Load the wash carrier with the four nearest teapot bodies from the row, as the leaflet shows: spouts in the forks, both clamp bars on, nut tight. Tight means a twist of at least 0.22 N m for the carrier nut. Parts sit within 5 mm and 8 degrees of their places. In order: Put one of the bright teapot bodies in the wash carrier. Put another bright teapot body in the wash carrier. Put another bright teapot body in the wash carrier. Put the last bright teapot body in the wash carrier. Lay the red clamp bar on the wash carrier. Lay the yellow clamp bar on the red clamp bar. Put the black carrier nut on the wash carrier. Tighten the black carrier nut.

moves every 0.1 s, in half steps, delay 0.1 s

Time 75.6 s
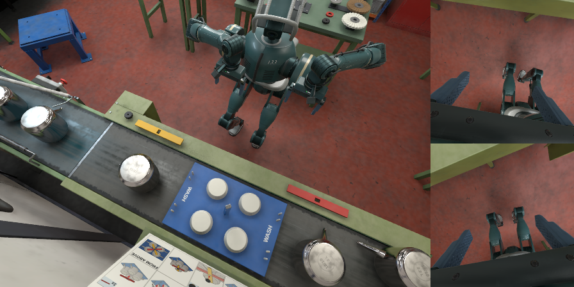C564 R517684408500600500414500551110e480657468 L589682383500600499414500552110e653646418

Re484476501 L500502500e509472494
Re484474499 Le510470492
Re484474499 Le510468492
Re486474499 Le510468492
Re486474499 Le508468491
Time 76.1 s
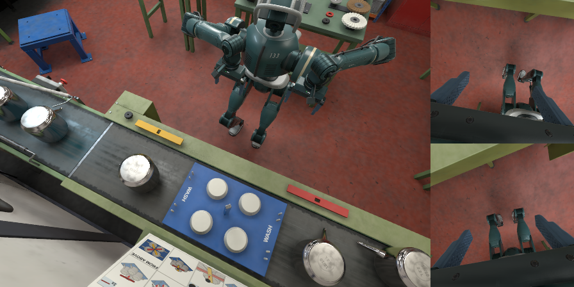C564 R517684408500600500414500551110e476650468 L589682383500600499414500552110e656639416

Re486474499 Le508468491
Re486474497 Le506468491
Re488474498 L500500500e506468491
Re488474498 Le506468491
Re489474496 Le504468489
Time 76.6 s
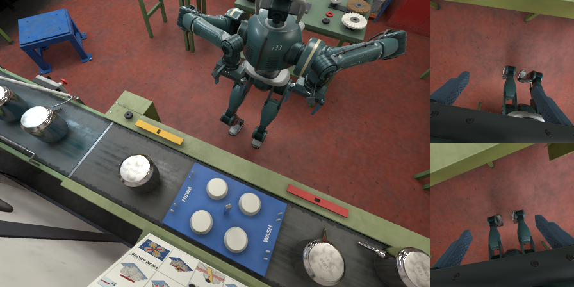C564 R517684408500600500414500551110e471642467 L589682383500600499414500552110e658629413

Re491472496 Le504466489
R500502498e491472496 Le502466488
Re491472496 Le502466490
R500500500e493474497 Le500466490
Re493474497 Le500466490
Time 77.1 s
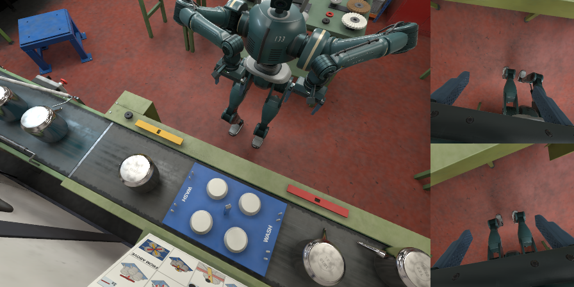C564 R517684408500600500414500551110e469636466 L589682383500600499414500552110e659621411

Re493474497 L498500502e498466487
Re493474495 Le498466487
Re493474495 L500500500e498466487
Re495474495 Le498466489
Re495478495 L500498500e498472491
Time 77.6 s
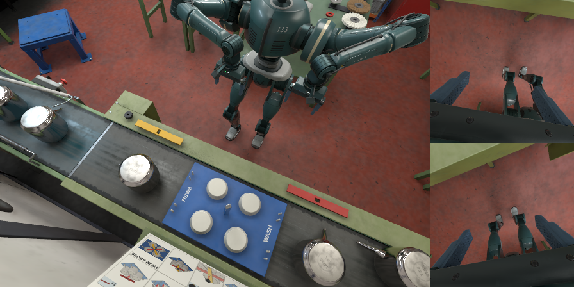C564 R517684408500600500414500551110e467630465 L589682383500600499414500552110e659612408

Re497484495 Le498478491
R498498500e496486497 L500498500e497482493
Re498488498 Le497482493
R500498500
Re500490498 Le499488496
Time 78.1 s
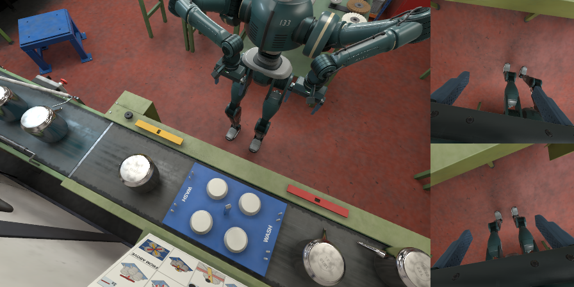C564 R516684408500600500414500551110e466625464 L589682383500600499414500552110e658606406

hold
hold
hold
hold
hold
L503498494
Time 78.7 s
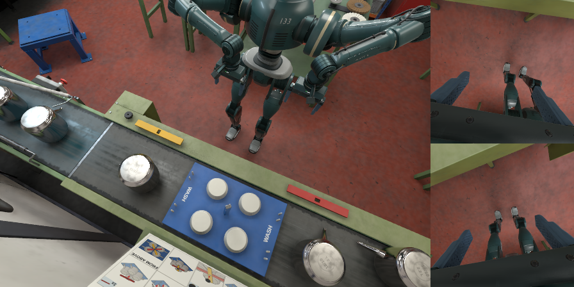C564 R516684408500600500414500551110e466624464 L589682383500600499414500552110e658605405

L508498481498502502500
L515500462497504506500e522526492
L525504444495506507500e537546487
L540512428495506507500e545562488
L557520417493504505500e548574493
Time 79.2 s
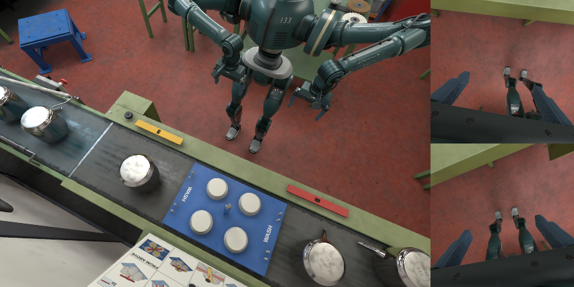C564 R516684408500600500414500551110e466623464 L594682372495600496416498555110e665614403

L573530414493502503500e551586498
L589542417e554594504
L601556428e549600509
L607566443501498496500e542592516
L607570461503496494500e535586521
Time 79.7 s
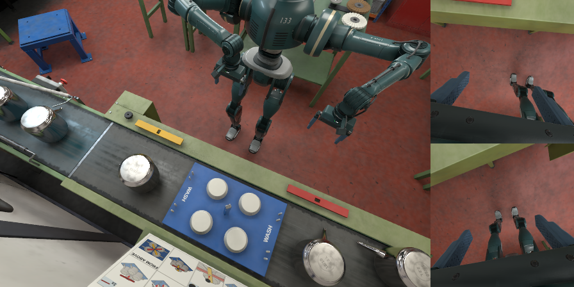C564 R517684408500600500414500551110e466624464 L617694352494600494417498555110e677637404

L600570476505494493500e530578524
L583562489505496493500
L562548496505498493500
L537528499505498497500
L516512501
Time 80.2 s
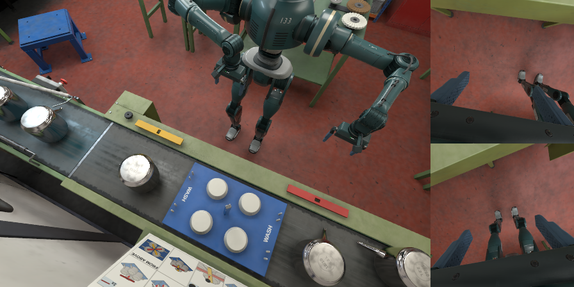C564 R517684408500600500414500551110e466624464 L636708348498600499415499552110e682652409

hold
hold
hold
hold
B502500500
B508501501
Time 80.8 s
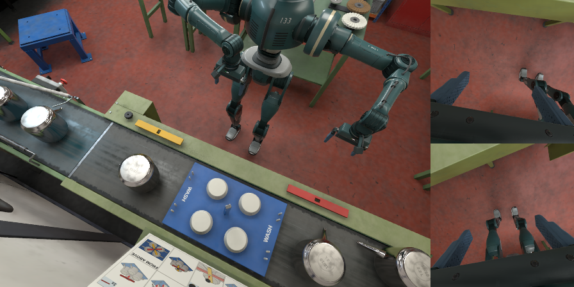C564 R516683408500600500414500551110e466624464 L637708348499600499415499552110e682653409

B519503503
B530505505
B540507506
B548508508
B556509509
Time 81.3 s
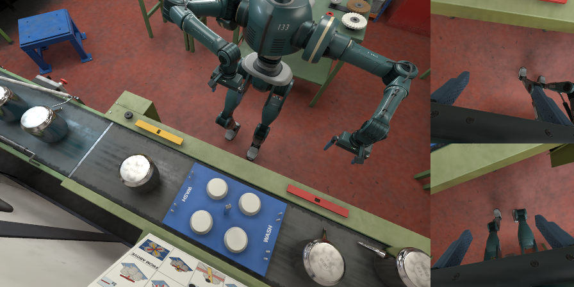C564 R512683392500600500413500550110e461624447 L633708334499600499414499550110e678653396

B562510510
B566511510
B569511511
B569511511
B568511511
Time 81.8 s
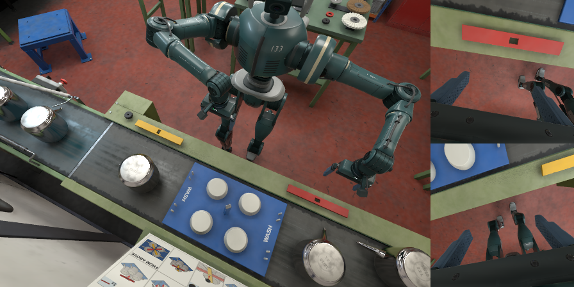C564 R503684357500600500411500546110e450624410 L627708304499600499412499547110e669653367

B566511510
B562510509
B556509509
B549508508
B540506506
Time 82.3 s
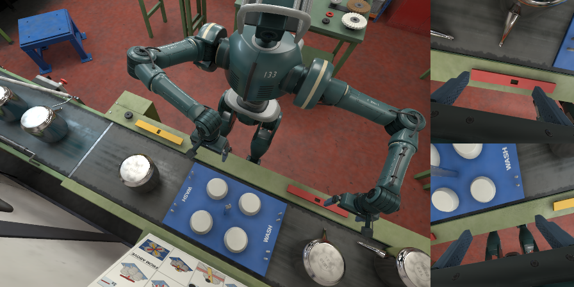C564 R496684325500600500410500543110e441624376 L621708276499600499410499544110e661653341

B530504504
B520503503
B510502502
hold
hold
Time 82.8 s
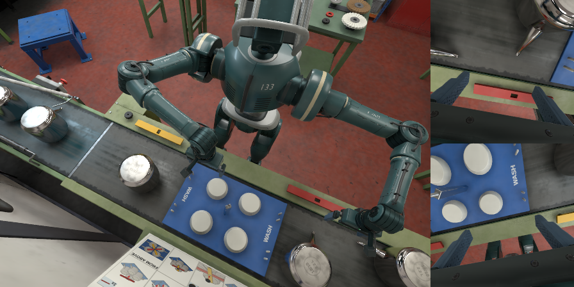C564 R494684315500600500409500542110e439624366 L620708267499600499410499543110e659653333

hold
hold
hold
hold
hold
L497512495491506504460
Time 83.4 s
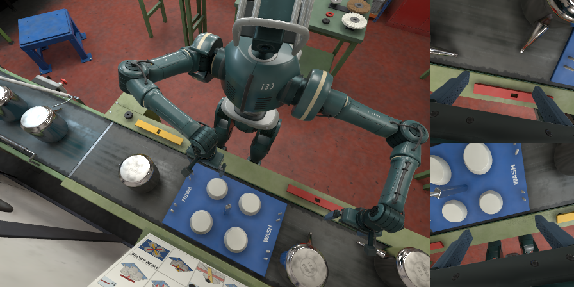C564 R494684315500600500409500542110e439624366 L620708268499600499410499543110e659653333

L494526489480512510460
L491542484468518518460
L488548479461522521460
L489542482466520520463
L492528486475514516500
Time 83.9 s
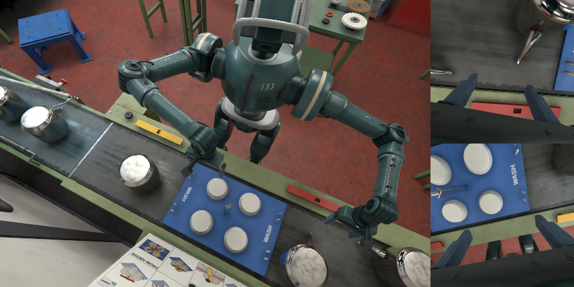C564 R494684315500600500409500543110e439624366 L618716265486597480416499554078e660672342

L495516493486508510500
hold
hold
hold
L484500497
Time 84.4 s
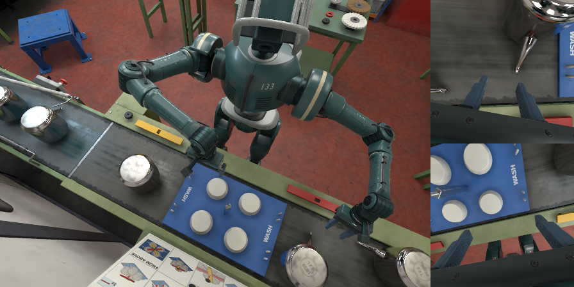C564 R494684315500600500409500543110e439624366 L617720263477593470420500560050e660680348

L465500491
L444498485
L434498483498502500500e498456455
L442496485e498454459
L455498489e496462467
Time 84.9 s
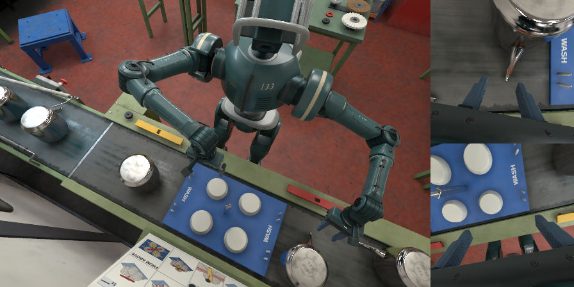C564 R494684315500600500409500543110e439624366 L606720260478593469420501560050e659671339

L477498494e497478481
hold
hold
hold
L492516490498500502500
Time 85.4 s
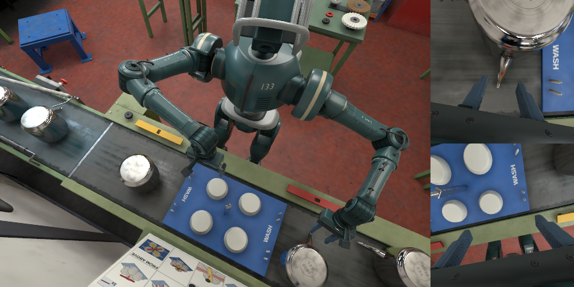C564 R494684315500600500409500542110e439624366 L602719259477592469420501560050e659669336

L482534478495500505500
L475552469493500507500
L472560464491500506500
L473556468491500506500
L480546478491500506500
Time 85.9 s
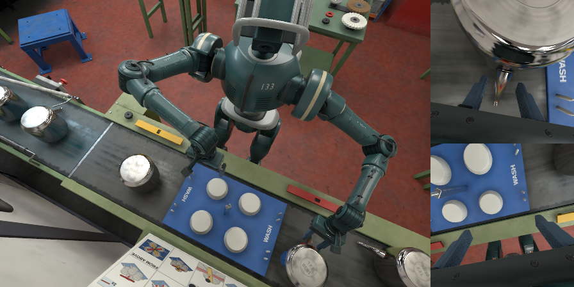C564 R494684315500600500409500543110e439624366 L596730252473590464420500560050e654677334

L489536484491500506500
L492532488493500507460
L495520493495500503460
L496508497498500502460
L498498498498500502462
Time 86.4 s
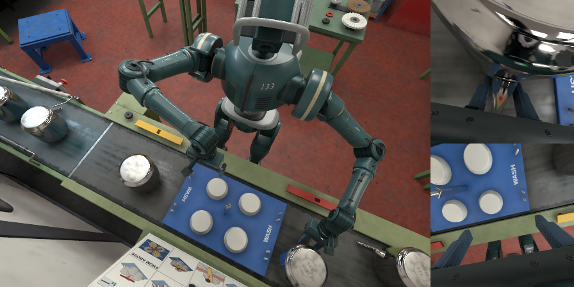C564 R494684315500600500409500542110e439624366 L594738249470586459420500560034e651685335

hold
L498500500500500500500
hold
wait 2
L500478500
L498456500
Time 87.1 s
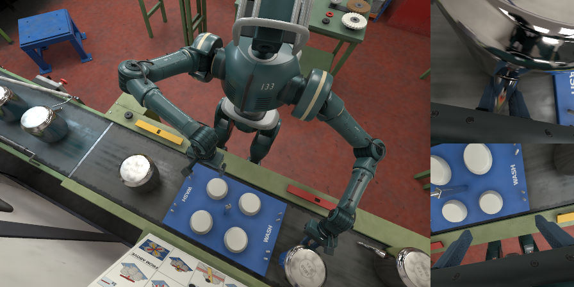C564 R494684315500600500409500543110e439624366 L594738249469586459420500560021e651685335

L491432496498506502500
L480424498498516502500
L458422494498534502500
L434426492498550502500
L416438492498562502500
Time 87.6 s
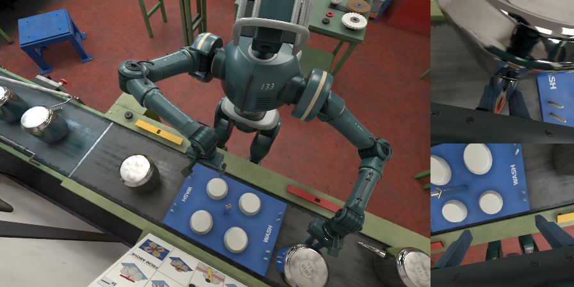C564 R494683315500600500409500543110e439624366 L588721249464587466432500573021e649681328

L410450493497566504500
L408466493497570504500
L410482491497570504500
L410500493497570504500
L412512493497568504500
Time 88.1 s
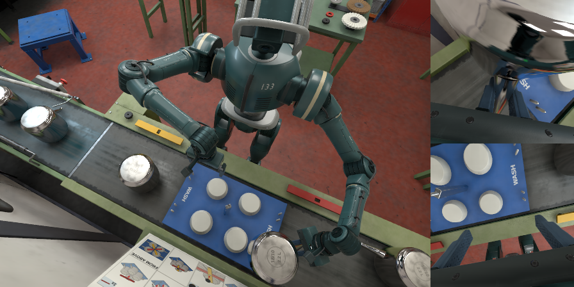C564 R494684315500600500409500543110e439624366 L565713247451587493487500599021e627685311

L420522495497564504500
L430524495499556504500
L448520496499542504500
L464514497500530502500
L482506499500514502500
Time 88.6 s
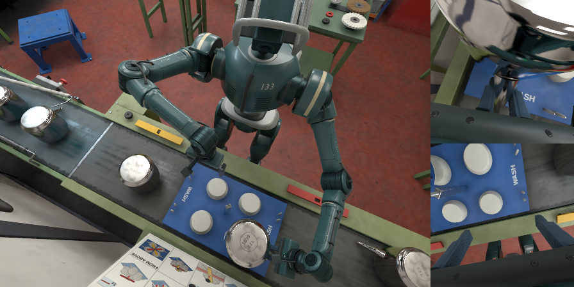C564 R494684315500600500409500543110e439624366 L547720246453586518536501593021e606683302

L494500501500504502500
hold
L502496500502500502500
hold
hold
